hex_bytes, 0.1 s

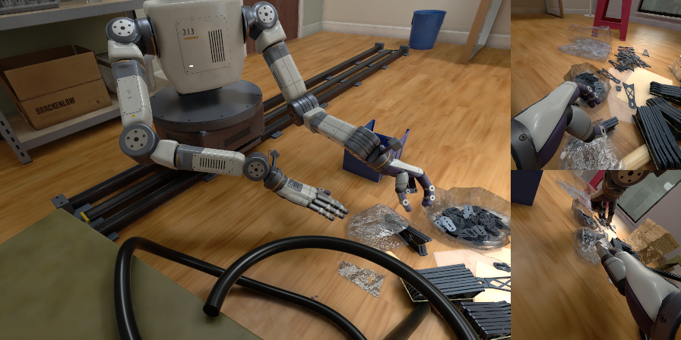R 127 612 601, 25 97 -8, 92 -26 -29, 28, tips 55 104 74, 27 140 101, 4 153 102, -18 145 98, -40 123 85. L 405 548 561, 20 76 -62, -95 0 -30, 44, tips 15 -17 124, 24 -76 125, 6 -76 126, -10 -40 66, -22 -39 60. Base. Camera 676, -3 59 81, 100 6 0

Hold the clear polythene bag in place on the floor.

86E83184F800800800B428008008008008008008008008008008008008008008008178078698008008008B1800800800800800800800800800800800800800800800800800800
